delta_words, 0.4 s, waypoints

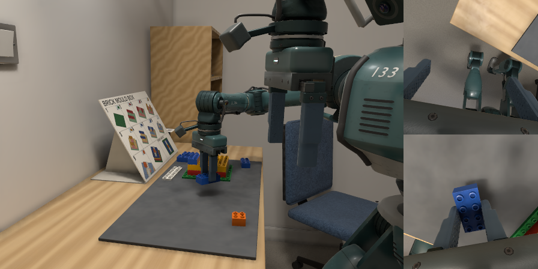R 23 300 888, 0 100 0, -54 0 84, 30. L 117 97 417, 0 100 0, -8 0 100, 110. Base. Camera 368, 0 20 98, 100 -2 0

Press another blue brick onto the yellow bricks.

R right 30 up 26 away 97 ccw 29 close 30 L right 0 B500500500
